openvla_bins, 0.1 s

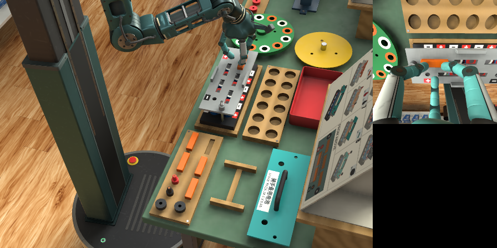R 161 -209 1533, 8 67 74, -76 52 -39, 31, tips 0 -24 152, 21 12 152, -20 12 151. Base. Camera 1114, -8 -67 -74

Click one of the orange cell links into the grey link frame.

125 133 121 128 128 128 61 128 126 128 128 128 128 127 128 128 128 128 128
